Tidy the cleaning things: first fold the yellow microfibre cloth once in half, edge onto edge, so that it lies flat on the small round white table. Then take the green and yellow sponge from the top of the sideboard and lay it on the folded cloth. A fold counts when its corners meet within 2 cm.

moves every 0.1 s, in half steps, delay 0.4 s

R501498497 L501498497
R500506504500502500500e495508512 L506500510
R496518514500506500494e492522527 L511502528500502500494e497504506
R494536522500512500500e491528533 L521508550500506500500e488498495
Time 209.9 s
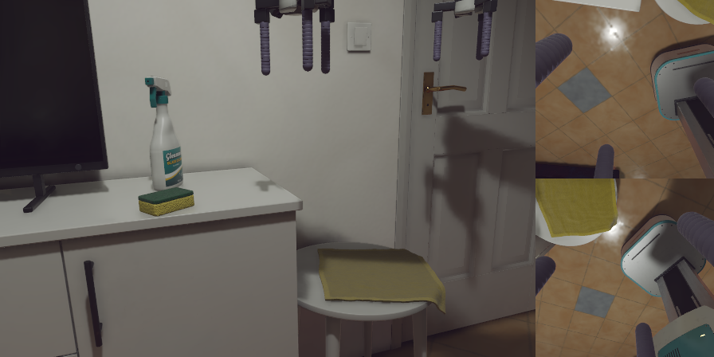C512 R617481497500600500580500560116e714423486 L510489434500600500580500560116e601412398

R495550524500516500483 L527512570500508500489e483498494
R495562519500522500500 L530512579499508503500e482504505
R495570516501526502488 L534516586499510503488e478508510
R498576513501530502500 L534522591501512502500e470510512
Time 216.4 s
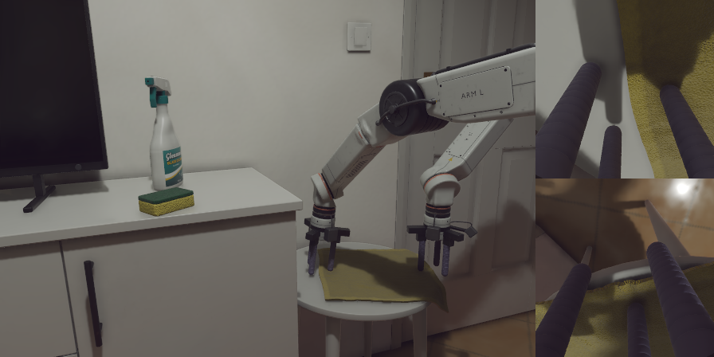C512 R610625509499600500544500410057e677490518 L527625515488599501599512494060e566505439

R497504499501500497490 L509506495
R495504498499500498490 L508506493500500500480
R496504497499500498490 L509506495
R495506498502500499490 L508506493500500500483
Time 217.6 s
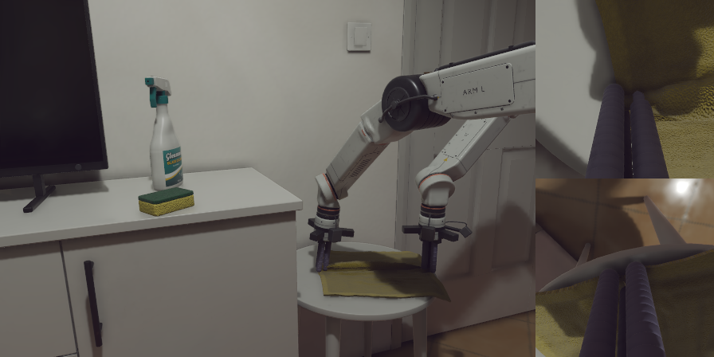C512 R607625509499600500544501410010e675491517 L530625514488599501599512494009e567504440

R501496497 L502500495
R499482498 L499490494
R493462504 L494474494500498500500
R488442511503498501500 L490458494503496501500
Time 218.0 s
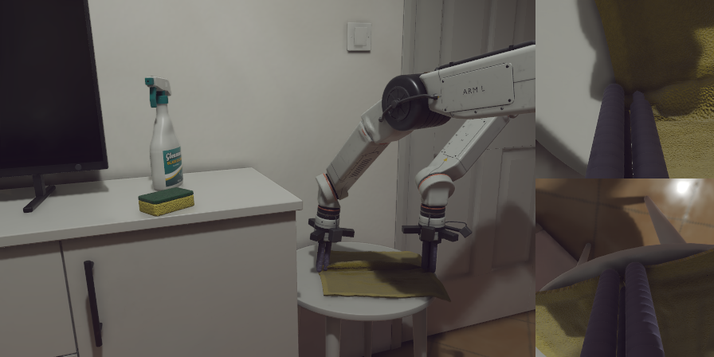C512 R607625509499600500544501410009e675491517 L530625514488599501599512494009e568503440

R481432520507494501500 L486448496507492501500
R474430531510488501500 L483446498510488501500
R470434540514484501500 L478446501513486502500
R469440547517484502500 L476446502514484501500
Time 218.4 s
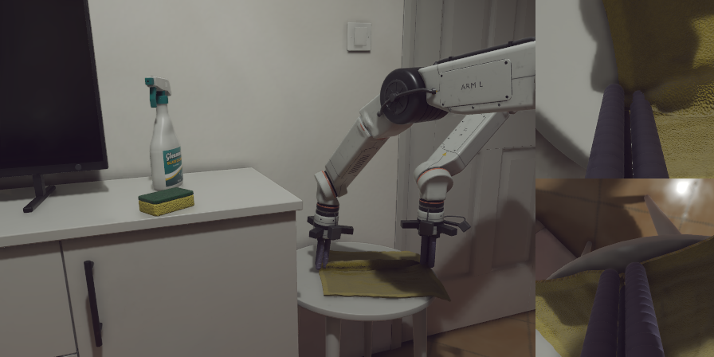C512 R605620510500600500545501411009e675488517 L529622514488599501599512495009e567500440

R467444552517482502500 L475444505517482502500
R465446556517480502500 L474446507517480502500
R465452561520480503500 L472448511517478502500
R465456565520478503500 L470450512518478504500
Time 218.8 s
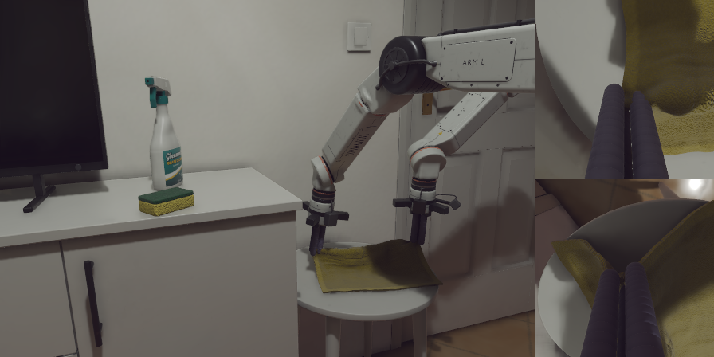C512 R599605518498600509553509416009e676478516 L524610514486599508599514505009e566486439

R464460568518480504500 L472450516518480504500
R464464568518482504500 L472450520518482504500
R469470568517482502500 L473454522515484503500
R472474566514484501500 L475460525513486502500
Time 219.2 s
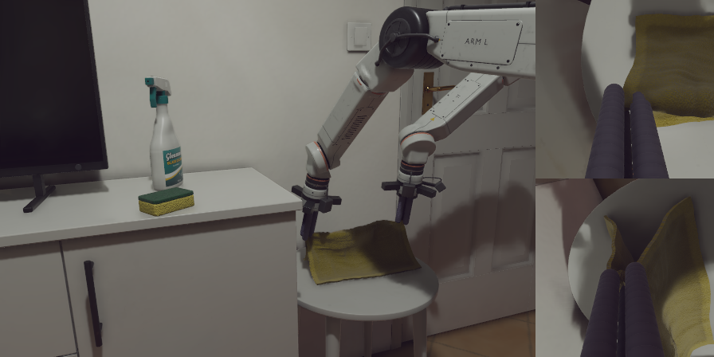C512 R592594531494597522565521427009e673471514 L518599517482597519597514522009e565475437

R477480557510490501500 L480466525510488501500
R480484543506494503500 L487476521507492501500
R489490525505496502500 L493486513
R498494508503498501500
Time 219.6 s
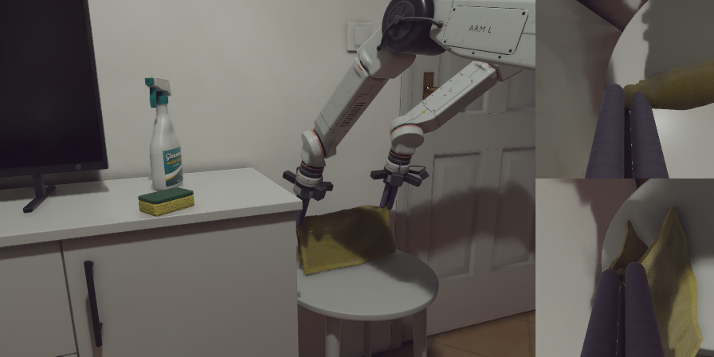C512 R584587547488594533574530440009e671469512 L512589521477593528592512537009e566469436

L499496498501500502500
hold
L502498499
hold
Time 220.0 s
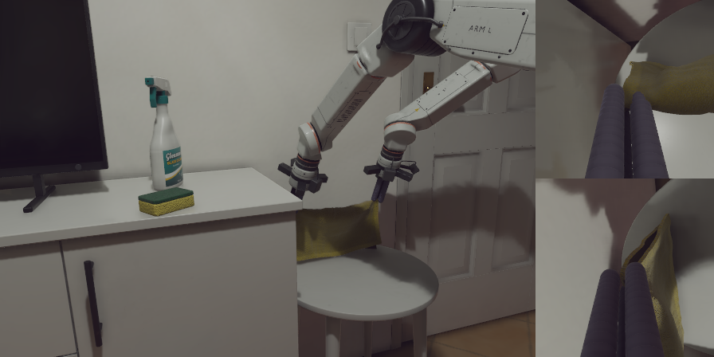C512 R581585555486592536576533445009e670471512 L509585526475592531590511542008e566469436

hold
L501498497
hold
hold
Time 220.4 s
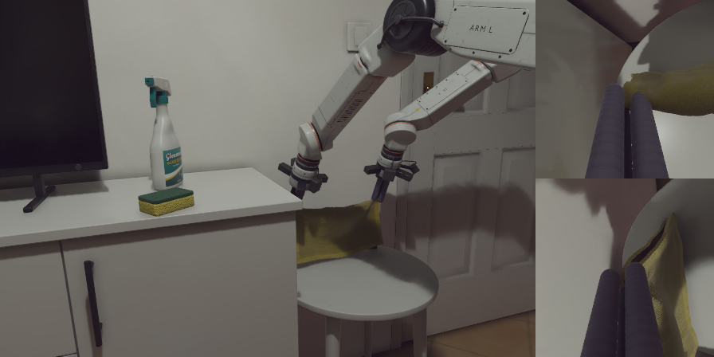C512 R581585555486592536576533445009e670471512 L509585526474592531590511542008e567469436

hold
L502498499
hold
hold
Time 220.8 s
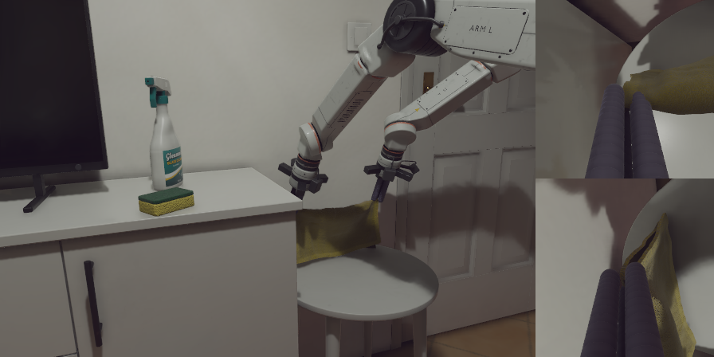C512 R581585555486592536576533445009e670471512 L509585526474592531590511542008e567469436

R505506484 L506506483
R512516468 L512516468
R519524455503500501500 L519524455503500501500
R523530446504500503500 L522530444504500500500
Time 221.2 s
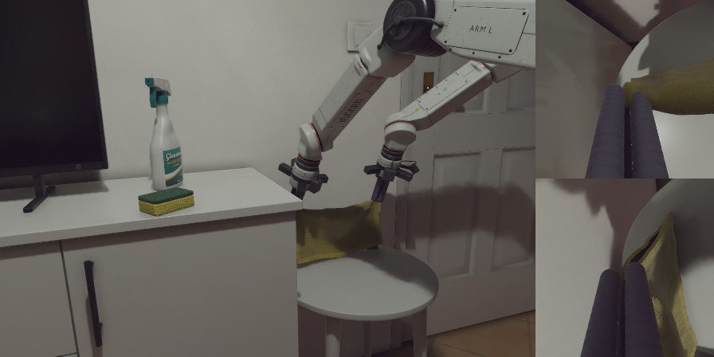C512 R581585555486592536576533445009e670471512 L509585526474592531590511542008e567469436

R525532438505500502500 L525532438505500502500
R526532435505500502500 L526532435
R525532434505500502500 L524532436504500503500
R524534436505500502500 L524534436505500502500
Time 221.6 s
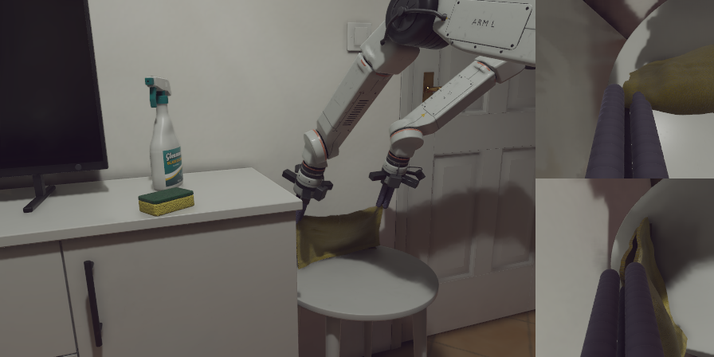C512 R584589548485592537576534445008e670470512 L512589519474591532590511542008e568466436

R525536438505500502500 L524534436505500502500
R525536438505500502500 L522536437505500502500
R523538439505500502500 L523538439506500503500
R523540442505500502500 L524540441506500503500
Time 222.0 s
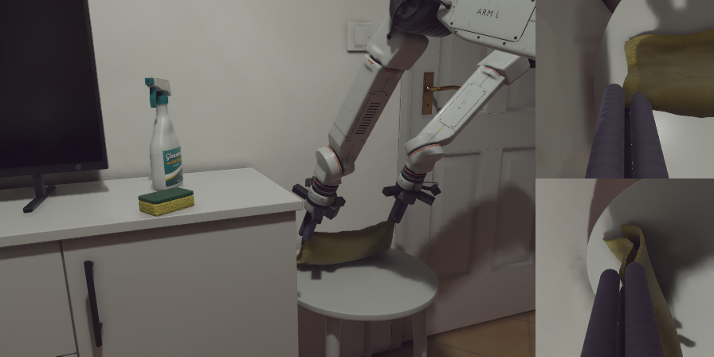C512 R589597534484590541576538447008e669469512 L518597505473589535590511542008e569461434

R523542443505500502500 L523542443505500502500
R523544443504500503500 L522544444505500502500
R523546446504500503500 L521546447505500502500
R518542451504500503500 L519544453
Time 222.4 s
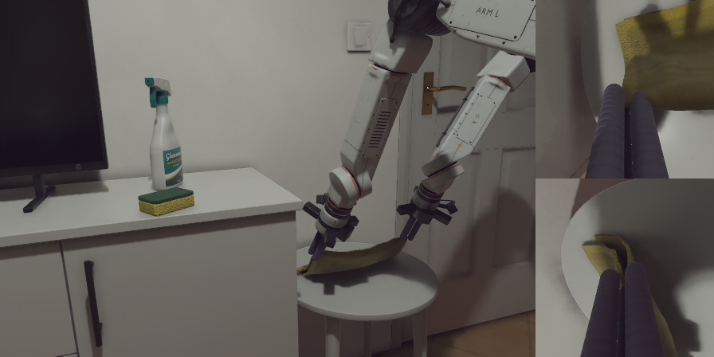C512 R594605520483588545575541448008e665472511 L523606491471587540590511543008e568460433

R515534462503500501500 L515534462503498501500
R512526473503500501532 L512524473503500501531
R507512487 L507512484
R502502495
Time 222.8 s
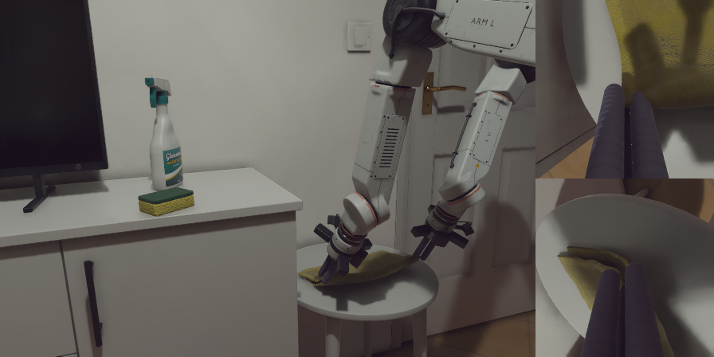C512 R599616508481586547574544450008e660480510 L528616480470585543590510543008e566465435

hold
hold
hold
R500496500 L500496500
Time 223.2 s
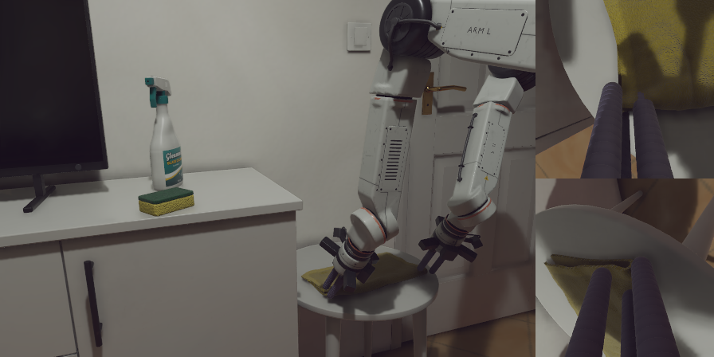C512 R601621504481585549574545450036e656485509 L530621475470585544590510543023e565470436

R500484500 L500484500
R501472502 L501470502
R498466508 L496464509
R494470517 L494468517
R491486525 L490486524
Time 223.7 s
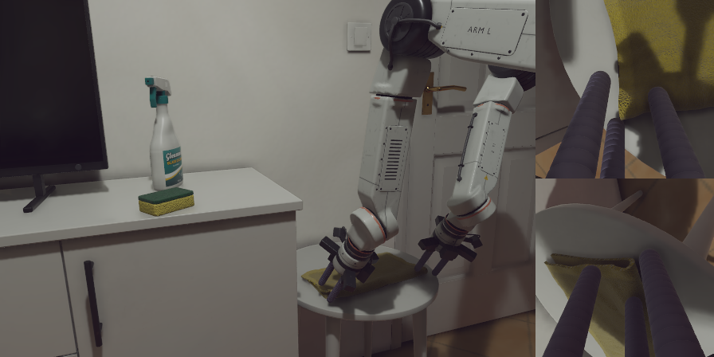C512 R601620504481585548574545450041e656485509 L530620475470585544590510543040e565470436

R491506525 L491504525
R495520516 L494518515
R499524503 L499524503
R502524495 L503524496
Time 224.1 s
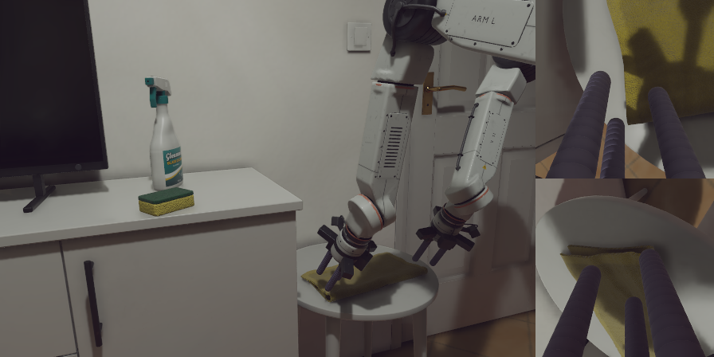C512 R600614506480585549574545450041e658480509 L529614477470585544590510543040e566464434

R502520495 L503520494
R502510495 L501510497
R501500497
hold
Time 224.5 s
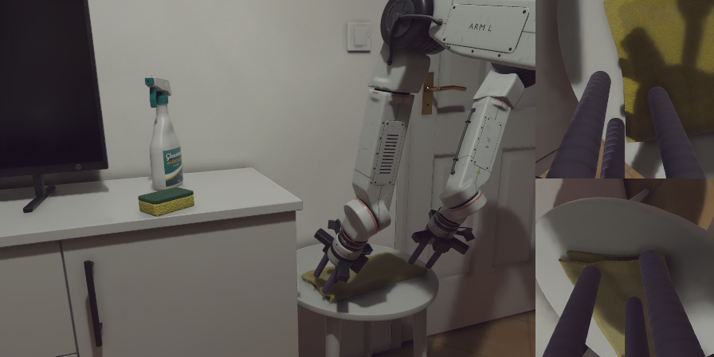C512 R599618509481585548574545450041e658483510 L528618480470585544590510543040e565468435

hold
hold
hold
R502500499
hold
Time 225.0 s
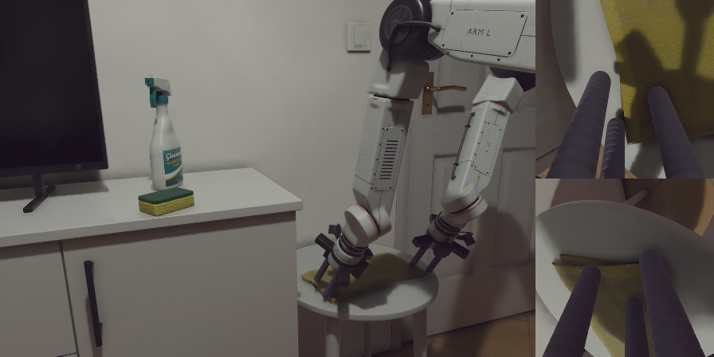C512 R599621509480585548574545450041e657485509 L528620480470585544590510543039e565471436

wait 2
R502480495 L500482496
R505458488 L501462493
R511438483497500499500 L501442493500498500500
R520426478494500497500 L501428490
R532418475490500494500 L500414491496496497500
R545416475484500493500 L499404489494494494500
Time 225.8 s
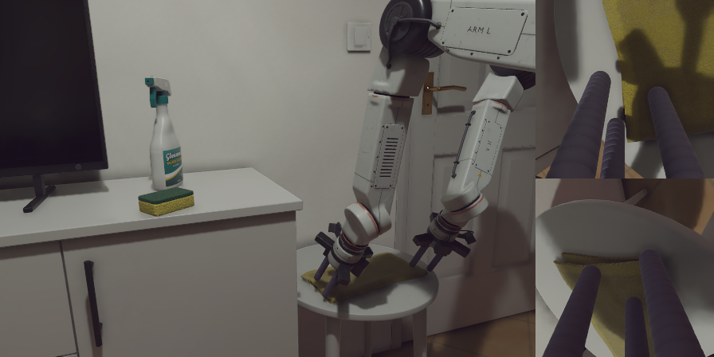C512 R599620508481585548574545450041e657484509 L528619480470585544590510543040e565469435

R555424476482500492500 L499398489493494492500
R559432479482500492500 L499398489492492490500
R561442482483500494500 L494398490491492491500
R563450486484500493500 L491396489491490491500
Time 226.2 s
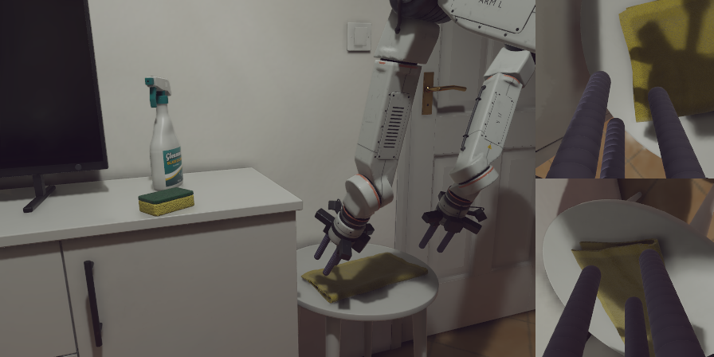C512 R603604504482588544575541448041e664470510 L528604478470585542589509545040e567455431

R559458488487500493500 L490396490490490490500
R551466490488500495500 L484398488489490488500
R544472492491500496500 L479398487489488488500
R536478494495500496500 L473400485489488488503
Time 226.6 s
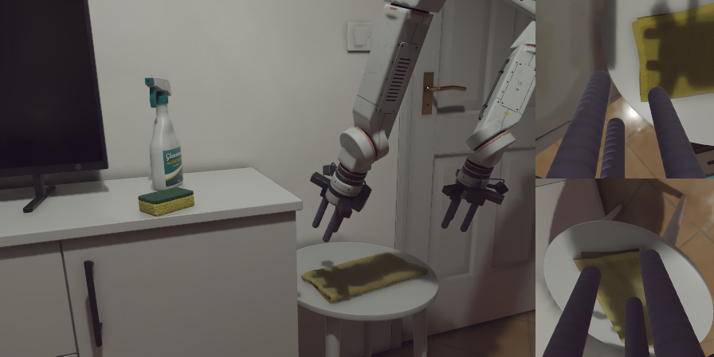C512 R618587499487594531577529444041e682456510 L527579475473590535586507550040e571436419

R523486496498502497500 L464404481489488488500
R511494496 L452410476489488488511
L443420472489488488500
R500498500500500500500 L433428466489488488514
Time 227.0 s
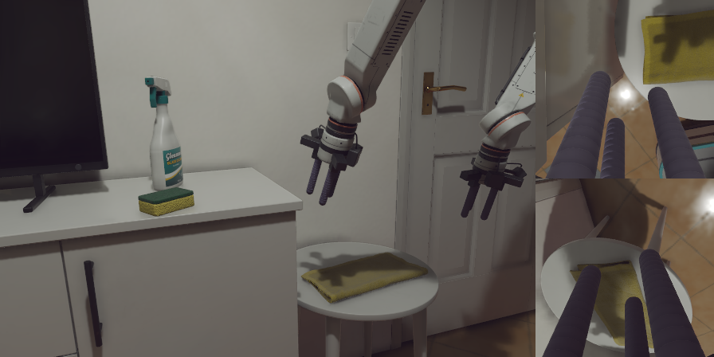C512 R628580497490597524578523442041e697449509 L523556473478594526582503557040e575422406

L426442461489488488500
L418456456490490490516
L413470455490490490500
L412478453490490490515
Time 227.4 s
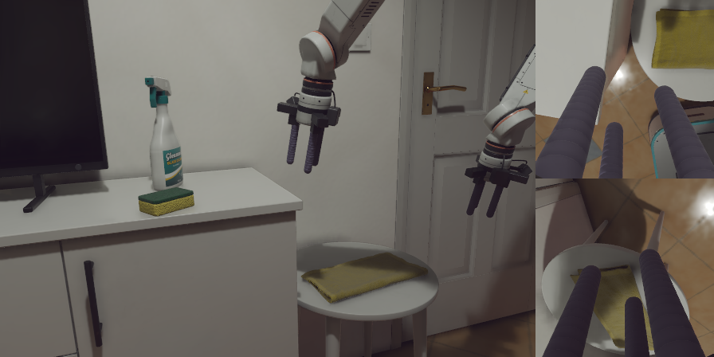C512 R631579497491597523578521441041e701448508 L512537467485598516577501564056e573417396

L410490449491492491500
L410498449492492493511
L410504449493492495500
L409508452495494496503
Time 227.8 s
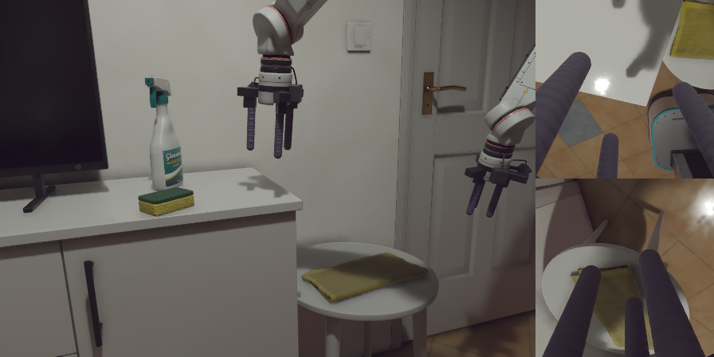C512 R631579497491597523578521441041e701448508 L494528458493600507571500570086e563419392

L412512453496496497500
L412514453
L417514454
L427514458
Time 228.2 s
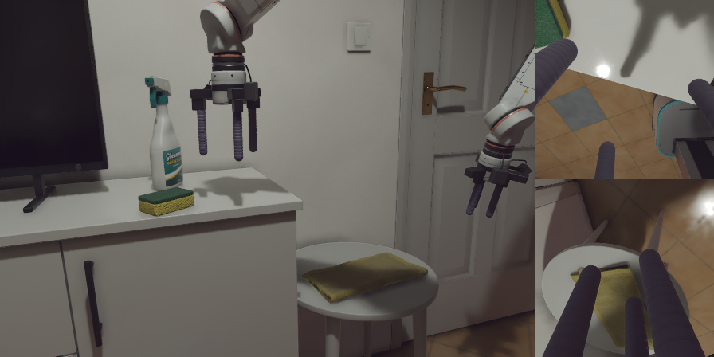C512 R631579497491597523578521441041e701448508 L473529447499600501567500574110e550428390

L441514469
L457510476
L479502487
hold
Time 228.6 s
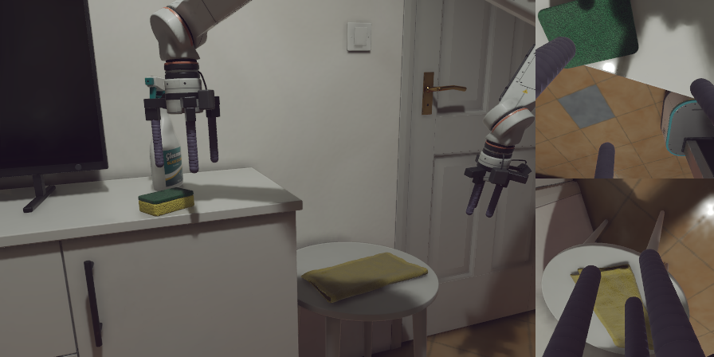C512 R630579497491597523578521441041e701448508 L454532437500600500566500575110e537440388

L503496501
hold
hold
hold
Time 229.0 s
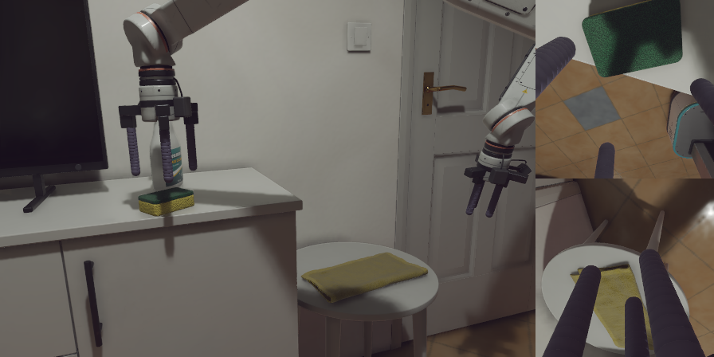C512 R630579497491597523578521441041e701448508 L446534433500600500566500575110e531447387

hold
L504494500
hold
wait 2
R485504510498496501500
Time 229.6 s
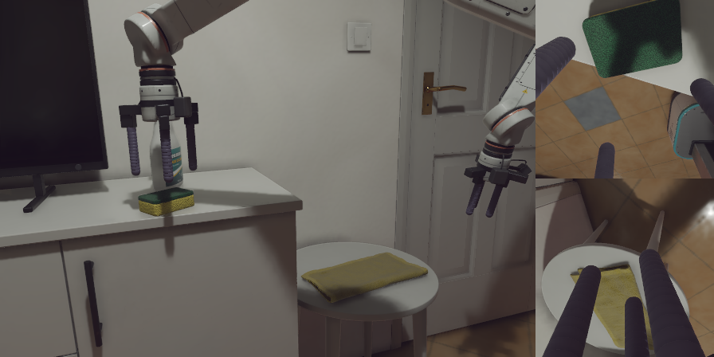C512 R630579497491597523578521441041e701448508 L446534433500600500566500575110e531447387

R467508523498490501507
R450516533497482502500
R437522539496476505517
R433524544494470506500
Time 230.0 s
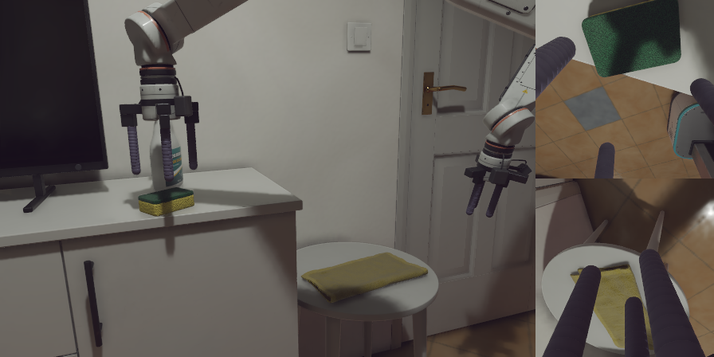C512 R630579497491597523578521441041e701448508 L446534433500600500566500575110e531447387

R435528543494466506508
R437532539492466507500
R438534537492466507506
R441538538495466507500
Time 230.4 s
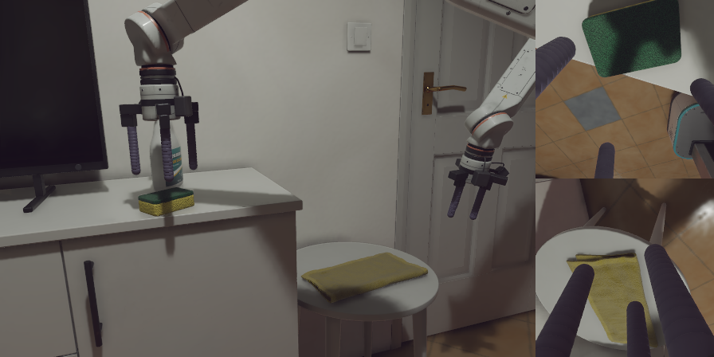C512 R620583504487597519585521451058e696452510 L446534433500600500566500575110e531447387

R444544536495466507500
R446552535492466507500
R448558534492468507500
R455566530496476505500
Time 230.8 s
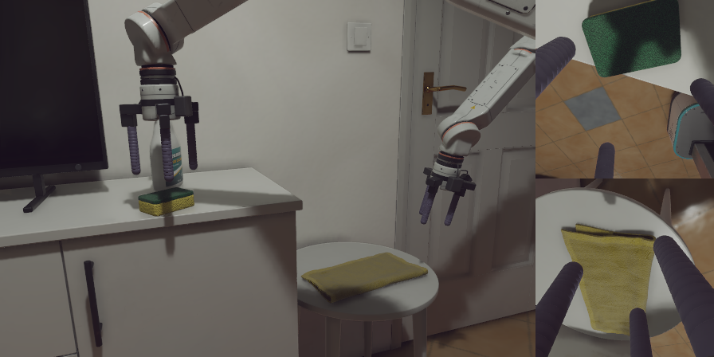C512 R605590513480598509594522473072e690460514 L446534433500600500566500575110e531447387

R464568522497482504500
R477558513
R490544508499498503500
R497522504
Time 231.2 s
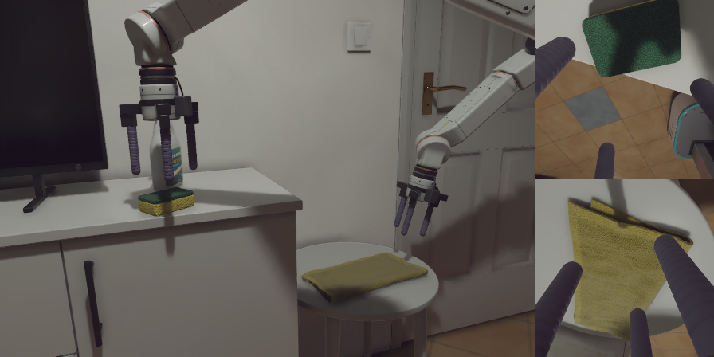C512 R594600520476597499597524494072e684477518 L446534433500600500566500575110e531447387

R500506500501500502500
hold
R503498498
hold
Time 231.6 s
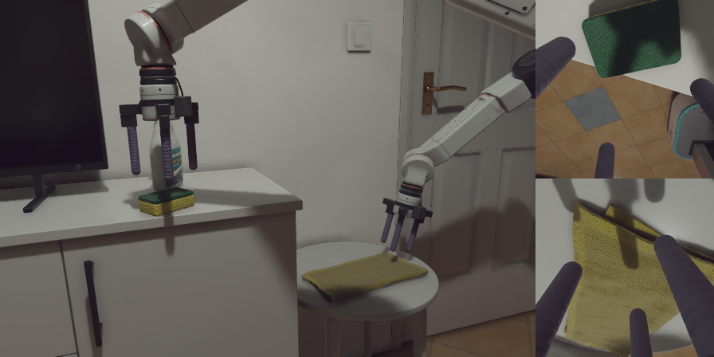C512 R586615525474596494597526504072e678490518 L446534433500600500566500575110e531447387

hold
hold
R503498498
hold
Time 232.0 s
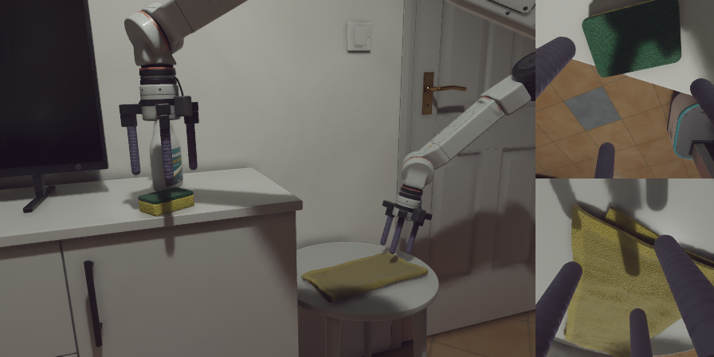C512 R586616525474596494596526504072e678491518 L446534433500600500566500575110e531447387

hold
R503510501
R501522502
R500528500
R500526500501500502500
R502520499
R503512501
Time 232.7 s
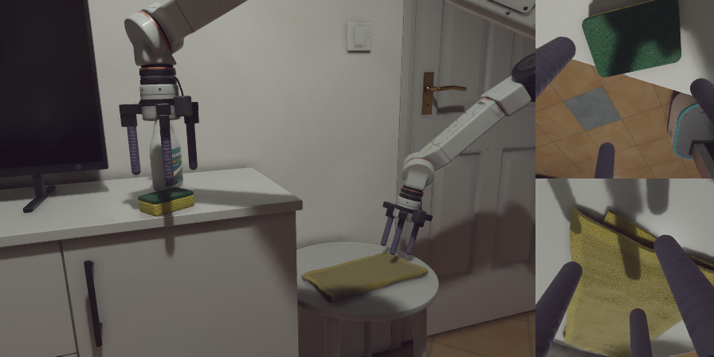C512 R587618525474596494596526504072e678492518 L446534433500600500566500575110e531447387

R502506499
R502502499
hold
hold
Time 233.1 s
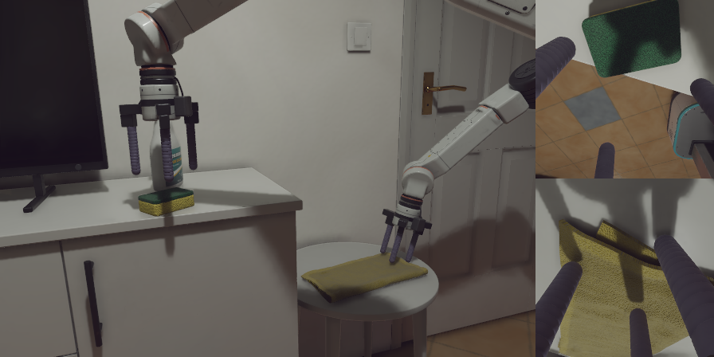C512 R586623525473596494596527504072e677496518 L446534433500600500566500575110e531447387

R502502495500494500507
R502502492498490501515
R505502488498488501500
R507502487500488500500
hold
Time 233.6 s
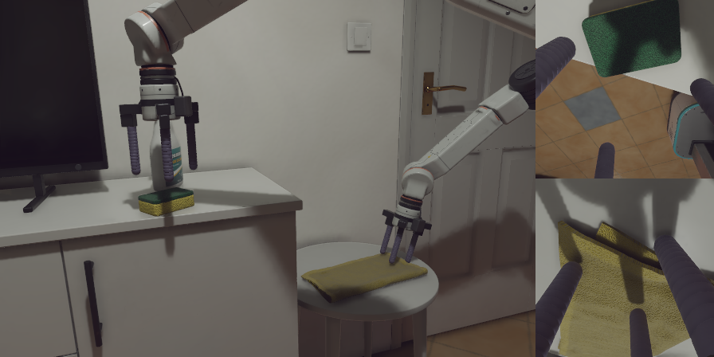C512 R586623525474596494596527504072e677497518 L446534433500600500566500575110e531447387

hold
hold
R502502492500496500509
R502502487500494500520
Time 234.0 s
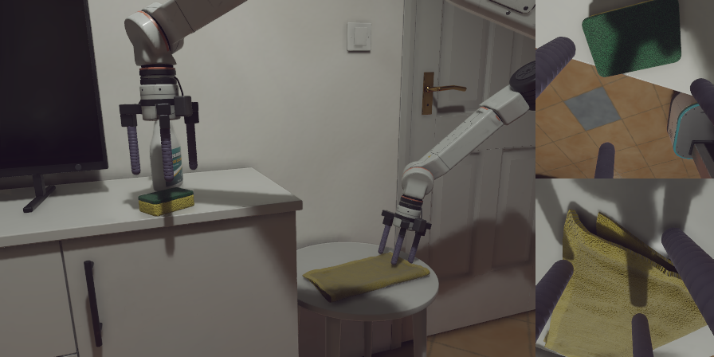C512 R586623523474596492596527512087e677497518 L446534433500600500566500575110e531447387

R503500485500494500500
R504500486500494500500
hold
R504502495
hold
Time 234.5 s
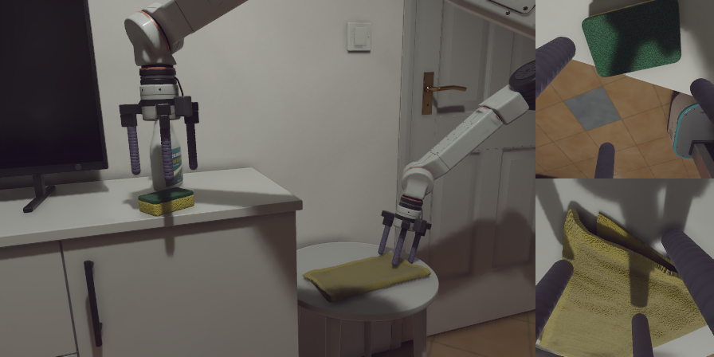C512 R586623522474596492595527515088e677497518 L446534433500600500566500575110e531447387

hold
hold
hold
R505504497500502500503
R508504498501506502510
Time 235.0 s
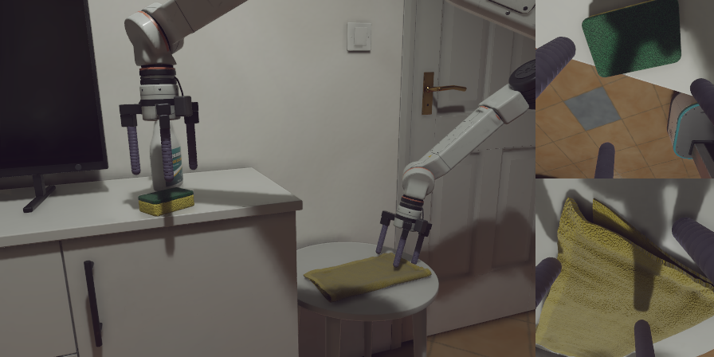C512 R586623521475596492595526517106e677496518 L446534433500600500566500575110e531447387

R510502497
R511504499500500500500
R507504496
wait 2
R505498497503500501500
